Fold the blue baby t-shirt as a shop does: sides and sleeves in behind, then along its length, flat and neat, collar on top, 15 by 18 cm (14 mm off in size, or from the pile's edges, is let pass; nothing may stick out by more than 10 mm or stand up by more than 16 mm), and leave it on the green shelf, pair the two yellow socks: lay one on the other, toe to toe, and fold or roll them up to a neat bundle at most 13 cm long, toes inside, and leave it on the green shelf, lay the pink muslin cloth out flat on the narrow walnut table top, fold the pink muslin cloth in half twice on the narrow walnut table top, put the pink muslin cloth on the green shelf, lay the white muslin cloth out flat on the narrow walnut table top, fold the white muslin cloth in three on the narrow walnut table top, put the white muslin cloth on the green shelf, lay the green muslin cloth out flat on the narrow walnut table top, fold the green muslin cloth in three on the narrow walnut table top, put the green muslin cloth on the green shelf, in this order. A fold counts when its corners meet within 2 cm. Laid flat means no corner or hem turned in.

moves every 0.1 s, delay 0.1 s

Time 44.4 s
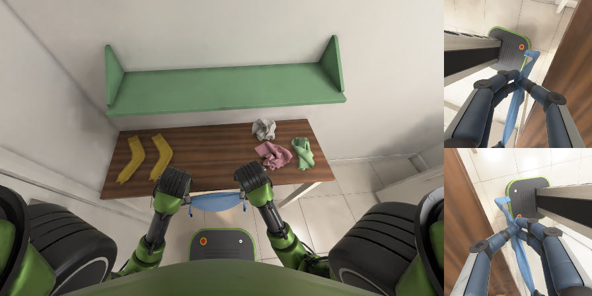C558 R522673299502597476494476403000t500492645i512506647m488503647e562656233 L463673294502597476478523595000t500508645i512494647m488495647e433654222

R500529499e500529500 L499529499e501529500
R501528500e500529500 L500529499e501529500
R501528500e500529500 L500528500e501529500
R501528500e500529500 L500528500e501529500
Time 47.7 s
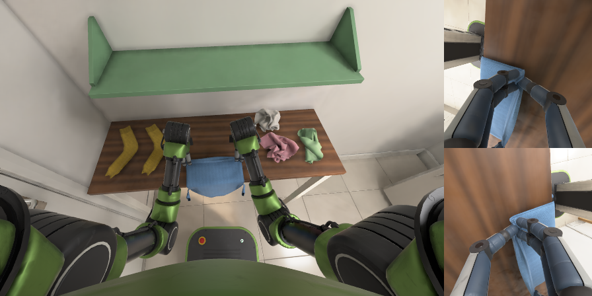C558 R520671345502597476495476403000t500492645i512506647m488503647e546652271 L460670340502597475478524594000t500508645i512494647m488495647e449654264

R498501534 L496501534500500500500
R498501534 L497501534
R498501535 L497501534
R498501534 L497501534
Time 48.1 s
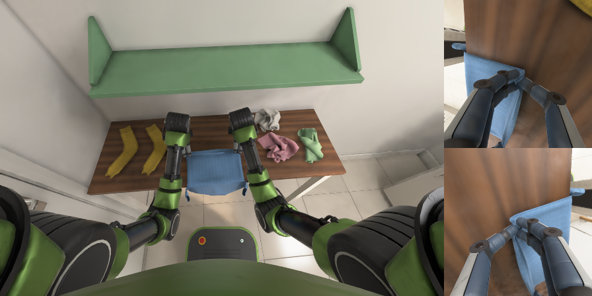C558 R519671356502597475495475403000t500492645i512506647m488503647e544648280 L459671351502597475478525594000t500508645i512494647m488495647e450651273

R497501534 L497501533
R497501534500500500500 L497501534500500500500
R497501534 L497501534
R498501534 L497501534
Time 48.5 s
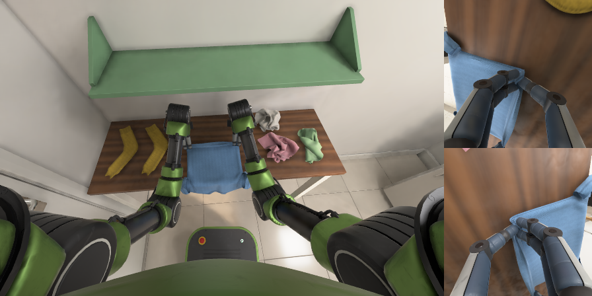C559 R518672367502597475495475403000t500492645i512506647m488503647e541644289 L458672362502597475478525594000t500508645i512494647m488495647e451648282

R498502534 L497502534
R498502534500501500500 L497502534
R498502534 L497502534
R498502534 L497502533
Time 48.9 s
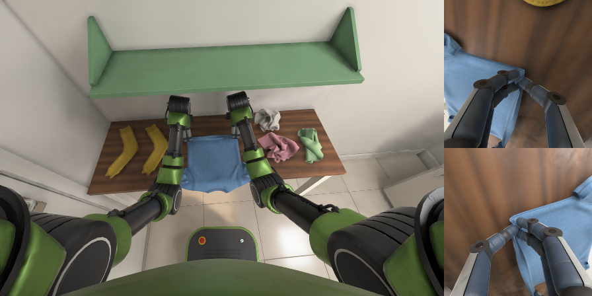C559 R517673378502597474494474404000t500492645i512506647m488503647e540638297 L457672373502597474478526594000t500508645i512494647m488495647e451644291

R498503534 L497503533
R498504533 L497504533
R498504531 L497504531
R498504528 L497504529
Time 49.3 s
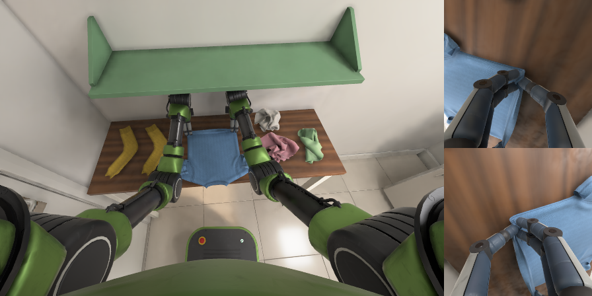C559 R517674389502596474494474404000t500492645i512506647m488503647e538631306 L456674384502597474478526594000t500508645i512494647m488495647e451638299

R498504524 L498504524
R499503520 L498503520
R499502515 L499502515
R500501510 L499501510
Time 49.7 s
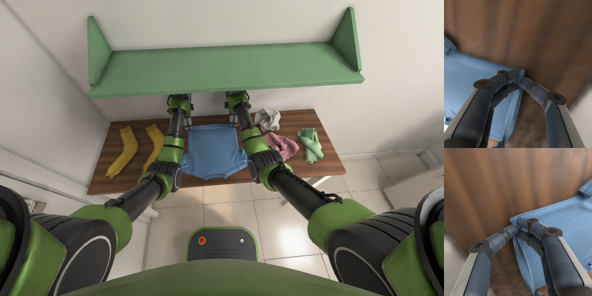C559 R516675397502596474494474404000t500492645i512506647m488503647e537625312 L456675392502597474478526594000t500508645i512494647m488495647e451634305

hold
L500500501500500500500
hold
hold
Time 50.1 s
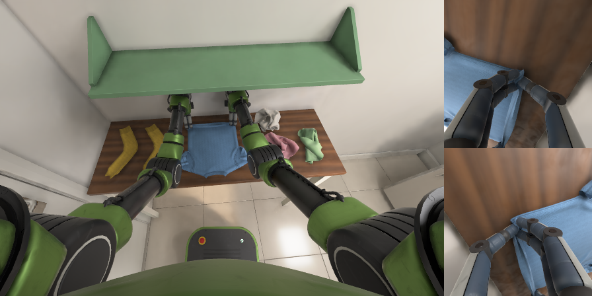C559 R516675399502597474494474404000t500492645i512506647m488503647e537624313 L455675394502597474478525594000t500508645i512494647m488495647e451633306

hold
R500500499501500500500t500520489i500484491m500485491 L501500499501500500500t500480489i500517491m500515492
R500500500t500506495i500497496m500498496 L501499500t500493495i500504496m500502497
R500500501503500500500t500491500i500511499m500513499 L500499501503500500500t500509500i500489499m500488500
R501499502504500500500t500484501i500516500m500518500 L500499502504500501500t500516500i500484499m500483500
R500499503506500500500t500483502i500517500m500519501 L500499503505500501500t500518501i500483500m500483500
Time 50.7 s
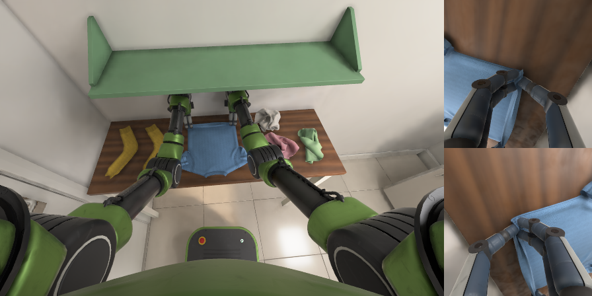C559 R516675399502597476494476403003t500489644i512510646m488509645e537625312 L455675394502597476478524595004t500511644i512490646m488490646e451633306

R500497504507500500500t500489501i500511501m500512501 L500498504506500501500t500511501i500489500m500489500
R499497504507500500500t500497500i500504500m500504500 L500497504507500501500t500504500i500496500m500496500
R499497504507500501500 L500496504508500501500t500499500
R499496503506500501500i500499500 L500496504507500500500t500499500
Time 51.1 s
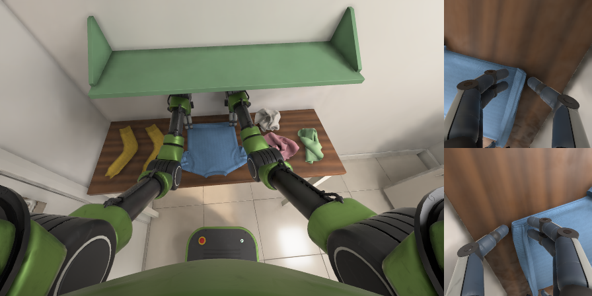C559 R516675401502598483494483402031t500476646i512523647m488523647e537627310 L455675396501598482478517596031t500525645i512477646m488477646e451635304

R500496503506500501500 L500496503506500500500
R500496502505500500500 L500497502504500500500
L500498501503500500500
R500498500502500500500
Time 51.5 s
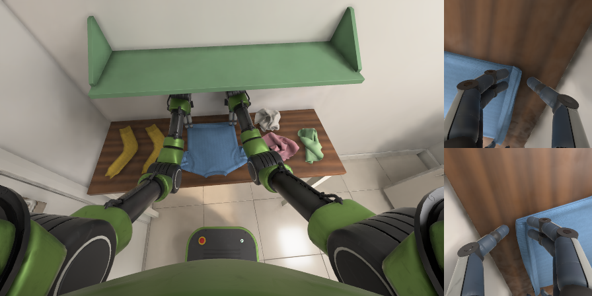C559 R515674402501599489494489401029t500476645i512523647m488523646e537628308 L455674397501599488478512597030t500524645i512477646m488477646e451636302

hold
hold
hold
R501499498501500500500t500505500i500495500m500495500 L501499497501500500500t500496500i500504500m500504500
R500499496502499500500 L501498496503500501500
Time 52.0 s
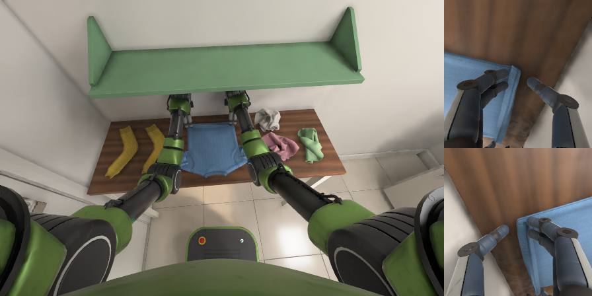C559 R515674403501599490494490401028t500477645i512522647m488522646e538629308 L455674398501599490478510597029t500523645i512477646m488477646e451636302

R499499493504499500500t500505500 L502498493504501501500t500496500i500504500m500504500
R499498491506499501500t500503499i500498499 L503498491506501501500i500501500m500501500
R498499488508499501500t500506498i500495499m500495499 L503499489508501501500t500492498i500506499m500506499
R498498487510498501500t500501500i500499500m500499500 L503498487510502501500t500498500i500501500m500501500
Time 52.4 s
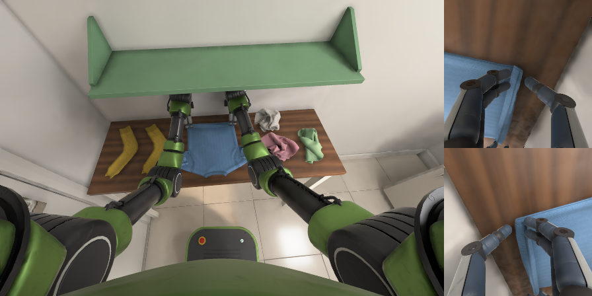C559 R515674401500600496495496400018t500483645i512517646m488518646e538633304 L456674396500600495479504598020t500519645i512481646m488481646e451639297

R498499485512498501500t500499501 L503498486512502501500t500493498i500506499m500506499
R498498486514498501500 L503498486514502501500t500503501i500500501m500500501
R498499487515498501500 L503499488515502501500i500499501
R499499490515497501500 L503499490515503501500m500498501
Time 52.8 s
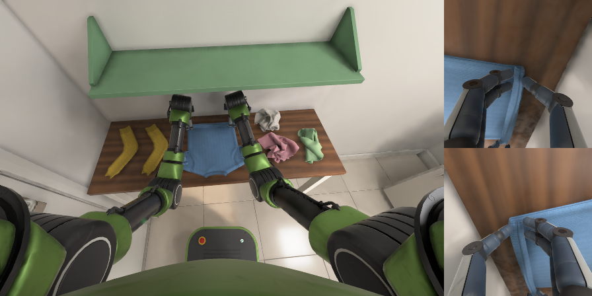C559 R514673397499600510497510401017t500482646i512516646m488517646e540640294 L457673392499600510481490598016t500517645i512484646m488484646e451646287

R499500493515498501500 L502500494515502501500
R500501496515498501500 L501501496515501502500
R500503499516499501500 L501503499516501502500
R500505500515500501500 L500504500515501502500
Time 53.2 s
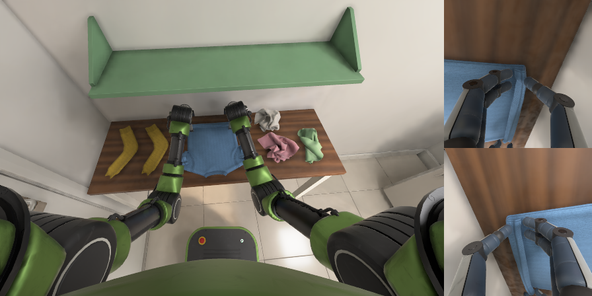C559 R514674396498597524499524403018t500482646i512517646m488517646e542646285 L457673391498597524483476596019t500518645i512483647m488483647e450650278

R500504502514500501500 L500504503514500501500
R499502505511500501500 L500502505511500501500
R499500509509500501500 L500501509509500500500
R499500513507500501500 L499499513507500500500
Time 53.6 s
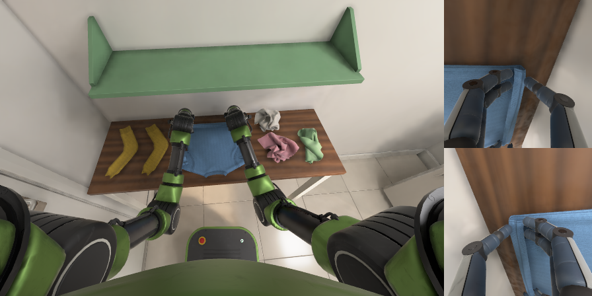C558 R514675398497593538499538407018t500482646i512517646m488517646e543648281 L457675393497593537484462591019t500519645i512483647m488483647e450652273

R499499516507500501500 L499499516507500500500
R499498518506500500500 L499498518506500501500
R499499518505500500500 L499499518505500501500
R499498518 L498498518
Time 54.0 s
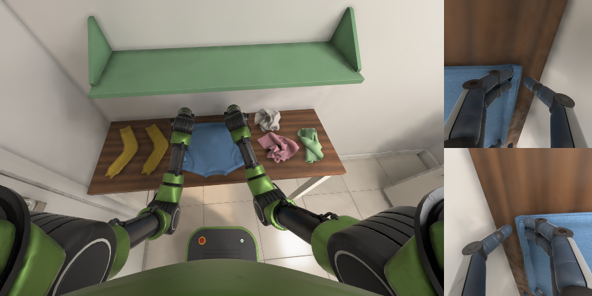C559 R513675403496590544499544410018t500482646i512517646m488517646e543647283 L457674398496590544484456588019t500519645i512483647m488483647e450651275

R499499519 L498499518502500500500
R499499519 L498499519
R499499517501500500500 L499499517
R499499514502500500500 L499499515501500500500
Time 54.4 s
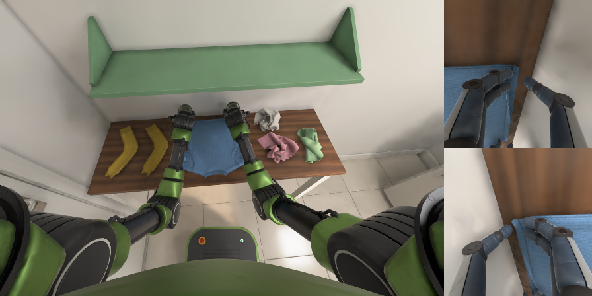C559 R513675410497589546499546411018t500482646i512517646m488517646e542645287 L456674405496589546484454587019t500519645i512483647m488483647e450649280

R499497510 L499497510
R500496506 L499496506501500500500
R500492503 L500492503
R500488502 L500488502
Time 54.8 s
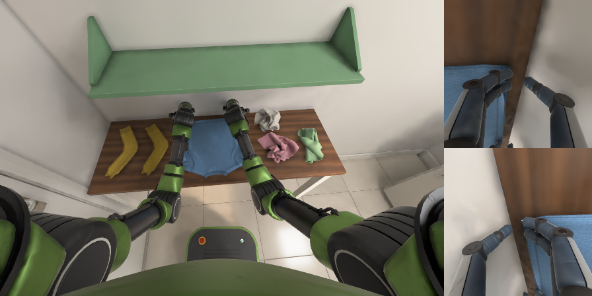C559 R512674413497588547499547412018t500482646i512517646m488517646e541643289 L455674408496588547484454587019t500519645i512483647m488483647e450648282

R500484501 L500485501
R500483501 L500484500
R500484500 L500484500
R500486499 L500485499
